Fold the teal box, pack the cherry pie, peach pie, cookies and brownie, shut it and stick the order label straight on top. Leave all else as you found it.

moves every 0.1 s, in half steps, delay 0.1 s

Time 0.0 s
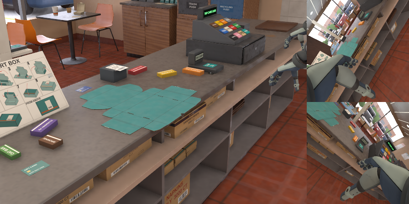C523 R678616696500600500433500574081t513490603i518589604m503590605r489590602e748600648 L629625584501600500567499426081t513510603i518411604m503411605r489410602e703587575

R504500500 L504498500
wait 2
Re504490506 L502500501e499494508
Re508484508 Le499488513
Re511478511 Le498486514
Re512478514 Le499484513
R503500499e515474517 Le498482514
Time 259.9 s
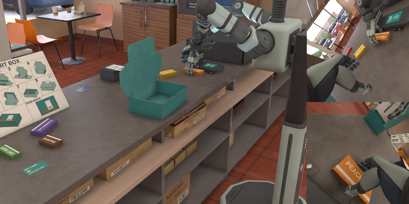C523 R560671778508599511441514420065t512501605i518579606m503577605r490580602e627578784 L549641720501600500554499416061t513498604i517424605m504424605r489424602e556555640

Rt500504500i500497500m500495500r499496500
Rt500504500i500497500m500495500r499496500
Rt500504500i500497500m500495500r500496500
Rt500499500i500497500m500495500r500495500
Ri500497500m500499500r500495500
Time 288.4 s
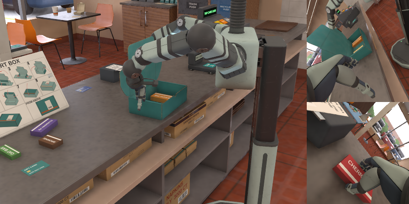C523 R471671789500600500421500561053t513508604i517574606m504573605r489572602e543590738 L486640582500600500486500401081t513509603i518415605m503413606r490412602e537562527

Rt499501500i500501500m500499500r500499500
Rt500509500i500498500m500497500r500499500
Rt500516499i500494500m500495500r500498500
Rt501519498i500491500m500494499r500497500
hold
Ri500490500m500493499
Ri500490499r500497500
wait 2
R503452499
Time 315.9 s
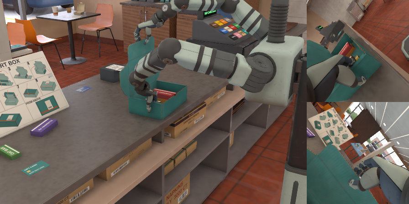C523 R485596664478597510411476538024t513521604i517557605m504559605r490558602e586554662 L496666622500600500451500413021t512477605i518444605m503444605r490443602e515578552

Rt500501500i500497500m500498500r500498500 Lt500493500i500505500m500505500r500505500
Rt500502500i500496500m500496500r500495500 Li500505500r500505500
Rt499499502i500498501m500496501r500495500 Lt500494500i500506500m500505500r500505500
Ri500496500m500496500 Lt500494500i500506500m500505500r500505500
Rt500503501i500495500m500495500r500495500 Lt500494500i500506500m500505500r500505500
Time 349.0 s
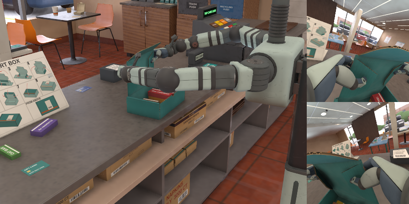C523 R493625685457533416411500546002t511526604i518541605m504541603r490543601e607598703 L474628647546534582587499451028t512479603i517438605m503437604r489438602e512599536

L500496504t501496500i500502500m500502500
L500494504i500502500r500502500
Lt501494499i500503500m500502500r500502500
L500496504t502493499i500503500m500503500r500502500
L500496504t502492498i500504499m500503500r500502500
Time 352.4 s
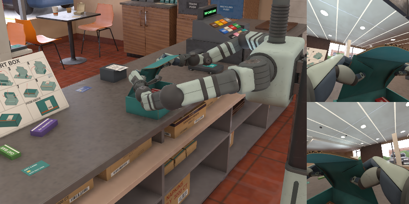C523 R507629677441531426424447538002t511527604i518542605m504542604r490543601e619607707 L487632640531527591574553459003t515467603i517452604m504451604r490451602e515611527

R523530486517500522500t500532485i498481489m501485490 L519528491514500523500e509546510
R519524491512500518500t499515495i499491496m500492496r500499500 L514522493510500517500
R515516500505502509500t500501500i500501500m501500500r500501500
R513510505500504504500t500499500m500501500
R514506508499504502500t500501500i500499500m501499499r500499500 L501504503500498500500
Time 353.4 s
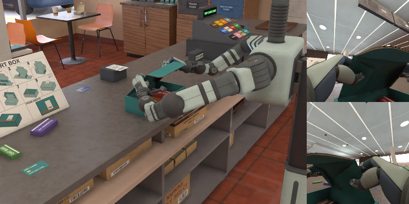C523 R515634678432526431437431536014t511522604i518548606m504548605r489548602e623613707 L490636639527523594565568465003t515467603i517452604m504451604r490450603e516619528

R540502554t502500500i499507498m500506500r501507500e533504505 Li499513495
R538502553t501497500i499509498m500508500r501508501
R535500550i500505500m499504501r500504501
R527486533504496486500t500495501i500505502m499505501r500505501
R514468513510492465500t500496500i501501502
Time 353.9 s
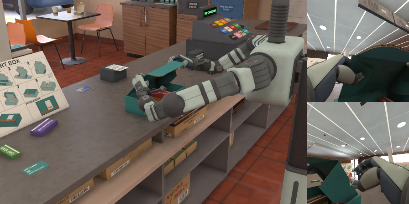C523 R524635692433527431436432536025t512520604i517558604m504557605r490557602e632613709 L490636639527523594565568465003t514466603i516451604m504450604r490450603e516619528

R508452497515490450500t500494500i500504501m500506500r500506500
R507452490517488444500t500499500i501500500m500502500r500501500
R507454490520488443500t500497500i500503500m500503500r500503500
R504454491520488443500i500501500m500501500r500501500
R504454491518488442500t500495500i500505500m500504500r500505500
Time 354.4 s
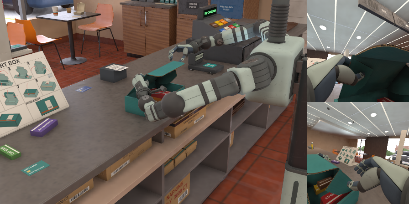C523 R527625691460562432409464521034t512515605i518562605m503562605r490562602e639593710 L490636639527523594565568465003t514466603i516451604m504450604r489450603e516619528

R502454490518488442500t500499500i500501500m500501500r500501500
R502458486521488446500t500496500i500504500m500504500r500504500
R498462480523488451500t500499500i500501500m500501500r500501500 Lt501480490i501515494
R488472462529486467500t500495500i500504500m500505500r500504500
R475484442536482482500t501499500i500501500m500501500r500501500e433444452
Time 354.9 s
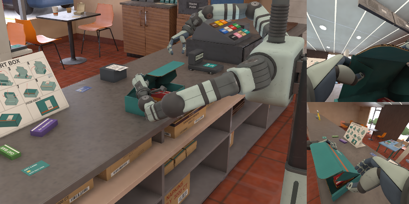C523 R528614688501583444401507509042t512511605i518565605m503566605r490566602e625570703 L489636639527523594565568465003t515466603i518451604m504450604r490450603e516619528

R469494428539480495500t501496500i500504500m500504500r500504500
R468496426539478499500t500499500i500501500m500501500r500501500
R469496424541478500500t500495500i500505500m500504500r500504500
R468496426540478497500t500493500i500507500m500507500r500507500
R468496426539478499500t500490500i500510500m500510500r500510500
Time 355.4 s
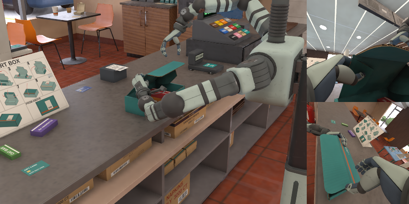C523 R520613671512597478401511493051t513507605i518570605m503570605r490570602e611556690 L489636639527523594565568465003t515466603i520451605m504450604r490450603e516618528

R468496426539478499500t500489500i500511500m500511500r500511500
R479498448529486499500t500490500i500510500m500510500r500510500
R492498477t500495500i500506500
R503500499502498501500t500499500
hold
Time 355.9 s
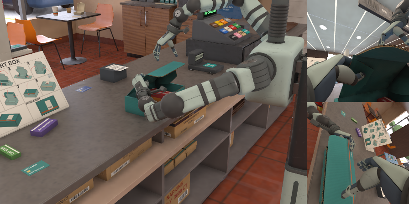C523 R514613659515599503402515484078t512493604i518584605m503584605r490584603e600549674 L489636638527523594565568465003t515466603i520451605m504450604r490450603e516619528

R504500502m500499500
R492516492498502499500t500502500m501500500r500498500
R480538485498504499500t500509502i500495501m500497500r500496500
R477550482498504504500t500501500i500498500m500498500r500500499
R483548484500504511500t500502500i500496500m500495500r500498500
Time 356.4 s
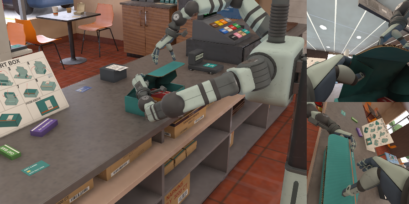C523 R512618657515599502402515485072t512498606i518582606m503583605r490582603e597550673 L489636639527523594565568465003t515466603i520451605m504450604r490450603e516619528

R497538488497502523500i500498499m500495500r500496500e504528536 Li497515493
R507528494495502533500t500502499i500497499m500495500r500495500
R508522497494500539500i500496500m500495500r500496500
R505518498495500537500t501505500i500495500m500496500r500496500
R501516498494500534500t502506500i500494500m500495500r500495500
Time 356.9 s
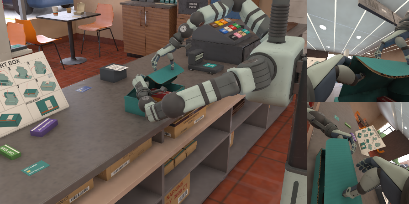C523 R510626654490600499401490486068t511496604i518577605m503576605r490578602e600556682 L490636638527523593565567465004t514467603i517452604m504450604r490450603e516619528

R497514501495500533500t501508501i500495500
R497512501496502531500r500496500
R497512501496502529500t500508501
R497508501497500523500
hold
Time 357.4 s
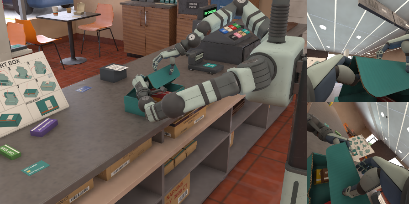C523 R508629654465594495407465488061t513498604i518571605m503572605r490572602e604562691 L490637638527523593565567465003t514467603i517452604m504450604r489450603e516619528

hold
Lt503478490
hold
R499502502
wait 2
Rt500510501i500495500m500498500
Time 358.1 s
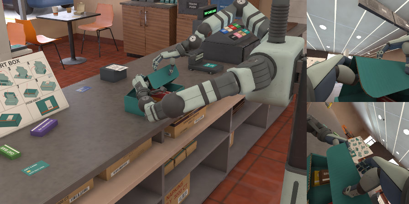C523 R508629654463593495408462488060t513499604i518571605m503572605r490572602e605564692 L490636638527523593565567465003t514467603i517452604m504450604r489450603e516619528

Rt500525499i500487499m500493499
Rt502541494i499479497m500489498
Rt502545490i499481496m500489498
Rt497494500i500510500m500506501
Rt494481501i501514501
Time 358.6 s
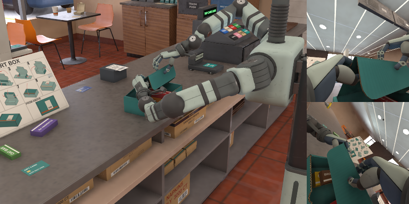C523 R508629654462593494408462488021t518527603i516560605m503561604r490572602e605564692 L490637639527524593565567464004t514468603i517452604m504451604r489450603e516619528

Rt492473501i502516500
Rt493481499i501506500
Rt494489498i500499500
Rt495495499
Rt496500499i500497500
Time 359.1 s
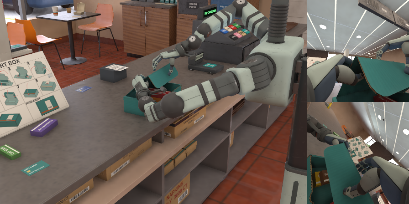C523 R508629654463593494408462488062t512498603i518574605m503572605r490572602e605564692 L489637639527523593565567465004t514468603i517452604m504451604r490450603e516619528

Rt497503500
Rt497506500 Lt504477488m499505498r500504499
R502500501t498507501
Rt498508501
Rt499508500
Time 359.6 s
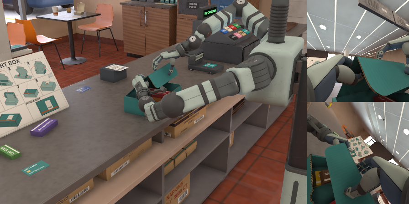C523 R508629654463593495408462488059t511500604i518571605m503572605r490572602e605564692 L489637639527523594565567465003t514467603i517452604m503450604r489450603e516619528

Rt500509500
Rt500510500
Rt502511501i500496500m500498500
Rt502518499i500490499m500494499r500494500
Rt502518499i500489499r500493500
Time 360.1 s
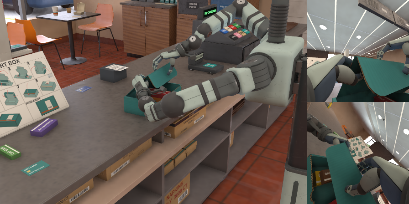C523 R508629654463593495408462488053t512505604i518571605m503571605r490572602e605564692 L489637639526523594565567465003t514467603i517452604m503450604r489450603e516619528

Rt501511500i500492500
Rt499506500m500496500r500493500
Ri500494500r500494500
Rt499503500i500495500r500495500
Rt499505499i500495499
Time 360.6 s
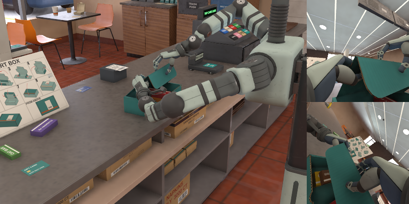C523 R508629654462593495408462488040t514512605i518566606m503564605r490561602e605564692 L490637639527523594565567465003t514467603i517452604m503450604r489450603e516619528

R502502501500496506500t499504499
R502504501500494511500m500499500r500498500
R503506503501494513500t499503500
R501506503501492513500i500497500
R501506503501490513500t498502500
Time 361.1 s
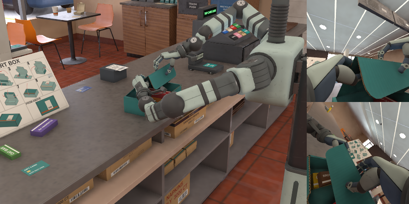C523 R508629654456590493412456485039t515512604i518564605m503562605r490558602e606567694 L490637639527524593565567465004t514467603i517452604m503450604r489450603e516619528

R501506503501492513500i500498500m500501500
R499506502503492514500t498501500
R499506502502494512500
hold
Ri500499500
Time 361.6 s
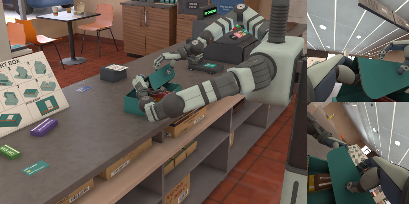C523 R507629654448585491418447479041t516511604i518564605m503563605r490558602e608571698 L490637639527524593565567465004t514467603i517452604m503450604r489450603e516619528

R499506502501498503500
hold
Rt497503500i500498500
Rt497505500i500497500 L503498499t502486494i500509496m501503499r501503499
Rm500499501 L503500497498502499500t500498499i500502499m500501500r500501500
L502502496496504500500t500501500i500499500m500499500r500499500
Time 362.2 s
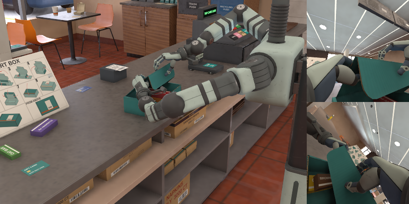C523 R507629654447585490418447478041t516510605i517564605m503563605r490558602e608572698 L490637638527523594565567465004t514468603i517452604m503450604r489450603e516619528

Rt497504500i500498500 L502502494492508503500
L502502494490510504500
Rt496503500i500499500 L502502496489512506500
Rm500501500 L502502496487512505500t501501499i500498499m500498499r500497499
L502502494486514507500t500508500i500493500m500493500r500491499
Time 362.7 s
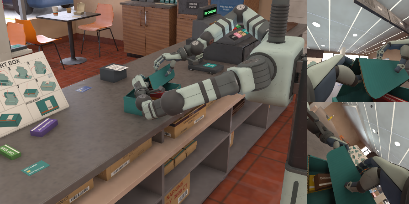C523 R507630654447585490418447478041t516510605i517564605m503562606r490558602e608572698 L490637638532530590560567456010t513471604i517449605m503448605r489447603e516616527

L501502492483516508500t500505500i500496500m500496500r501495499
L500500494481518509500t500508500i500494500m501494500r501495499
Rt497503500 L500498496480518511500t500506500i500495500m501496500
L499498497480520511500t500509500i500491500m501492499r500496500
R501500503500500500500 L497496497480522511500m500496500r500498500
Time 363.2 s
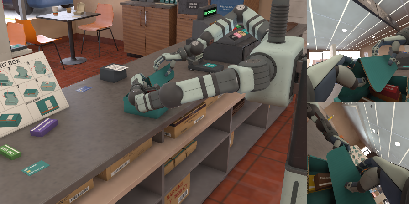C523 R507630654447584490418447478041t516510605i517564605m503563606r490558602e608572698 L490638636542546578547563438028t513481604i517440605m503440605r490440602e514609528

L498494495478522510500t500508500i500495500m500496500r500495500
R501502503 L494494489481518509500t500509500i500496501m500496501r500494500
R502504501501500503500 L485490479483516508500t500504500i500498500m500497500
R502506501500498504500 L473490462486512507500t500500501i501500500
R504508500500498506500 L461486444491510505500t500497500i500501500
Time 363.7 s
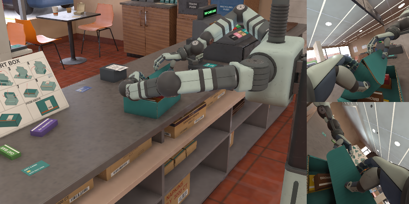C523 R507630654447584491418446478041t516510605i517564606m503563606r490558602e608572698 L488638633550562561530554421048t512492604i517431605m503433605r490433602e513600531

R506512500501496509500 L460488435490504502500
R508516497502494512500 L475486442480496500500
R510520496501492513500 L492488451472490499500
R512524497500492515500 L502488455470488498500
R514526497502490516500 L503490456468488498500
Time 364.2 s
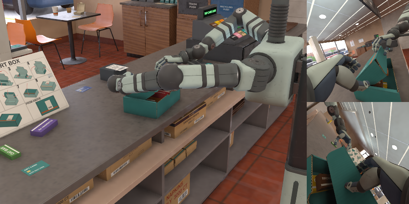C523 R508633653441580488424440475041t516510605i517564606m503563606r490558602e609577701 L480635618549571551528542414045t513489604i517432605m503432605r490432602e514592526

R514528497501490518500 L502490455468486498500
R512532497501490518500 L499490456468486498500
R510532496501490518500 L499490456470488498500
R510528498502490516500 L499490456470488498500
R510526498503492512500 L500490454468488498500
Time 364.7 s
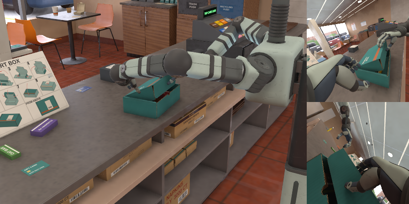C523 R511639652432571483435430469041t516510605i517565606m503563606r490558602e609588704 L480633606546582535539517410045t513489604i517432605m503432605r490432602e519579520

R508520497502496510500 L501492461472490499500
R505514498 L502494479485494500500
R503508499
hold
hold
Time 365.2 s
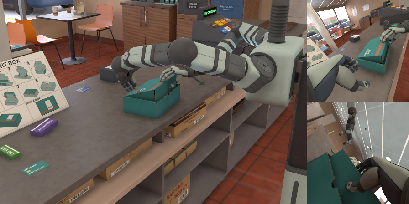C523 R513644651428567482441427466041t516510605i517565606m503563606r490558602e609594704 L480632598545586524546500411045t513489604i517432605m503432605r490432602e522571519

hold
R502500501
hold
L503498499
hold
L504498500
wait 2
R502498501503500488500e503488499
R504496502508500477500i501499500r500502500
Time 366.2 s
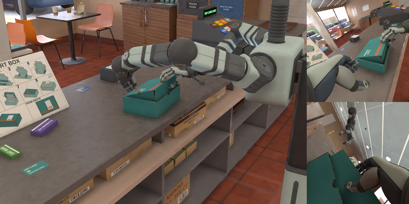C523 R513644651428567482441427466041t516510605i517565606m503563606r490558602e609594704 L480632598545586523546500411045t513489604i517432605m503432605r490432602e522571519

R504494500510502472500t497501500i501501500m500503500r500507500
R506496500509502469500r500509500 L503498499
R506494500508502466500t496498500i500504500m500506500r500511500
R507494499508504466500t497500499i500501499m500503499r500505500
R506494496508504466500t498497499i500504499m500505499r500505500
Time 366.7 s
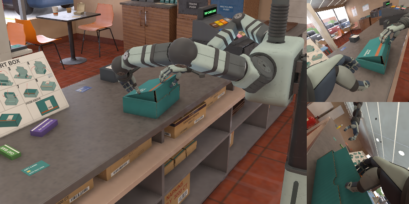C523 R514644652447584488424446463045t514511605i518569606m503567606r490566602e609581702 L480632598545586523546500411045t513489604i517432605m503432605r490432602e522571519

R506496496506504466500t500497500i500504500m500504500r500504500
R505500498507506464500t500497500
R505502498506506466500
R503500497506508466500
R501502498506508466500i501498500
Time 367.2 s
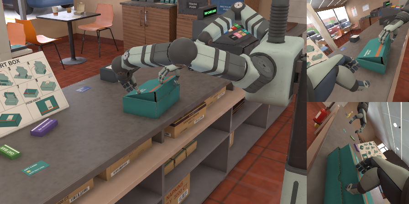C523 R516644652474597495410474465054t512507605i517575605m503572605r490573602e604568694 L480632598545586523546500411045t513489604i517432605m503432605r490432602e522571519

R502506496507506468500
R503512497508506471500i501497500
R503518497508502475500i500497500
R503520497507500479500i500496500
R505520498506500485500
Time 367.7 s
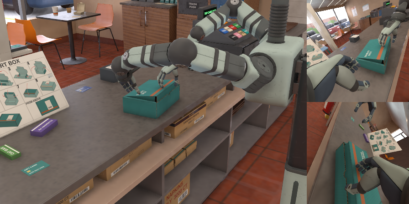C523 R516646651502600502405502470054t512507604i518574605m503572606r490573602e595562683 L480632598545586523546500411045t513489604i517432605m503432605r490432602e522571519

R504520500504500491500
R504518500
R504514500i499498500
R504512502i499500500
R504510502i500501500
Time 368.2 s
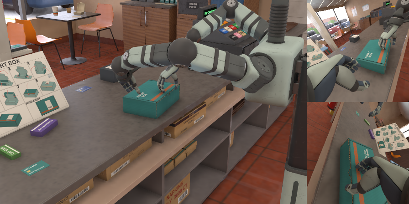C523 R517651650509599504405510470052t512507604i518571605m503573605r490573602e591563680 L480632598545586523546500411045t513489604i517432605m503432605r490432602e522571519

hold
Rm500499500
Ri500501500
hold
R504496500
R504472500m500499500
R504446506499502502500
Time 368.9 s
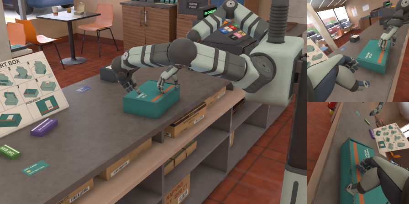C523 R517652651509599504405510470053t512507604i518572605m503572605r490573602e591564680 L480632598545586523546500411045t513489604i517432605m503432605r490432602e522571519

R509438534500512511500
R518448564501524518500t500502500i500498500m500498500r500499500e555482539
R523456590502532525500t500504500i500497500m500499500r500497500e566492550 Le495508502
R524460602503536529500t501513499i500493500m500496499r500495500
R524468603502538531500t500502500i500498500m500497500r500498500
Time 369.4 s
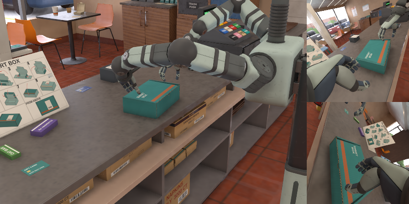C523 R519639662498600504401499484050t513508604i518571605m503570605r490572602e603558687 L480632598545586523546500411045t513489604i517432605m503432605r490432602e522571518

R523472601503540529500t500504500i500497500m500498500r500496500
R524478602503540529500t501516497i500489499m500494500r500496500
R524482602505538530500t500502500i500497500m500498500r500497500
R524484602505538530500t500501500i500497500m500495500r500495500
R524484602503538529500t500501500i500498500m500498500e548534531
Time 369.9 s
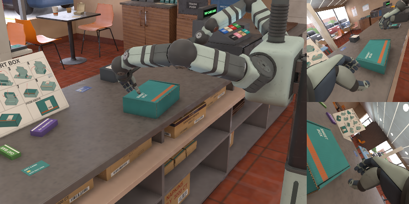C523 R524632689474596512406472518028t513523603i518561605m503565605r490566602e621560697 L480632598545586523546500411045t513489604i517432605m503432605r490432602e522572518

R524484602502540531500t500509498i500494499m500497499
R523486594503536529500t500498500i500500501m500498500
R514490558503522519500i500502500
R506496522
R500498500500502500500i500501500
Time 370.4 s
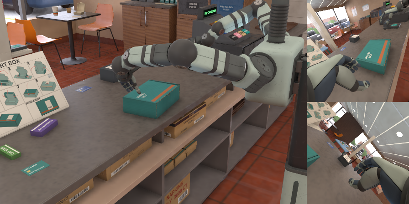C523 R528629713457587524425450544028t513520604i518560605m503562605r490562602e631568703 L480632598545586523546500411045t513489604i517432605m503432605r490432602e522572518

hold
R502498496
hold
hold
R504498500
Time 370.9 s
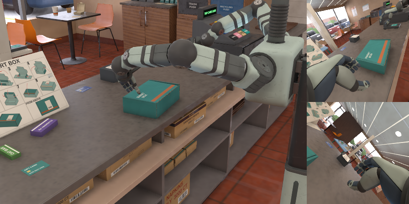C523 R528628714457587525425450544031t513517604i518561605m503561605r490562602e631567703 L480632598545586523546500411045t513489604i517432605m503432605r490432602e522572518

R505496498
hold
R504498500
hold
hold
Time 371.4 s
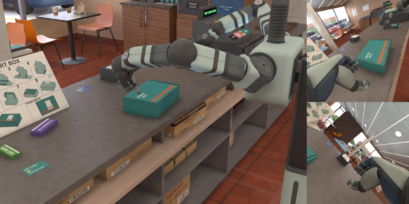C523 R528628714457587525425450544031t513517604i518561605m503561605r490562602e632567703 L480632598545586523546500411045t513489604i517432605m503432605r490432602e522572518

B502501499
B509504498
B519509496
B529514493
B537518491
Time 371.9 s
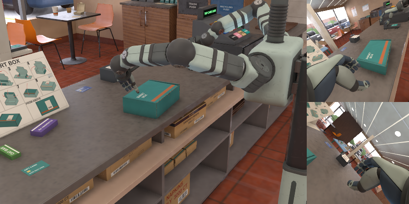C523 R527628715457587525426450545031t513517604i518561605m503561605r490562602e628567704 L478631599544587523545501411045t513489604i517432605m503432605r490432602e517572520

B544521489
B549523488
B551524487
B550523488
B548522489
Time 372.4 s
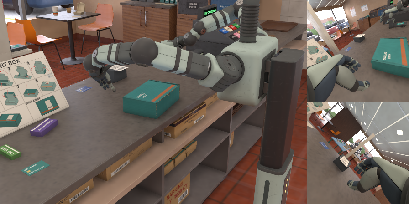C523 R505628721458587526427451548031t513517604i518561605m503561605r490562602e608567706 L451632608546586521542500409045t513489604i517432605m503432605r490432602e490572526

B544520490
B537518491
B529514493
B519509495
B509504497
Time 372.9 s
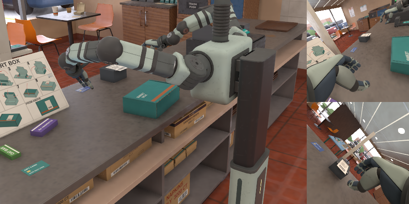C523 R486629728459587528429451550031t513517604i518561605m503561605r490562602e589567709 L428632616547586520539500408045t513489604i517432605m503432605r490432602e465572533

hold
hold
hold
hold
hold
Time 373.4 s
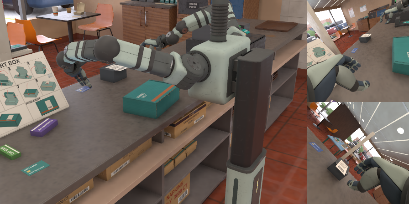C523 R486628728459587528430450550031t513517604i518561605m503561605r490562602e587567709 L428631617546587520538501408045t513489604i517432605m503432605r490432602e462572534

hold
hold
hold
hold
hold
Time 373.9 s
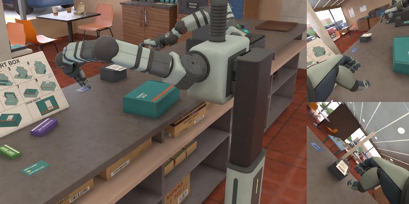C523 R485628728459587528429450550031t513517604i518561605m503561605r490562602e587567709 L427632617546586519538500408045t513489604i517432605m503432605r490432602e462572534

R475532513511500515500
R449564528521500528500t500501501i500499500m500499500r500499500e446574525
R444582539525502532500t500503500i500497500e425594523
R446576540525502532500t500501500i500498500r500498500e407594509
R447574538525500534500t500503500i500497500m500497500r500497500e394600494
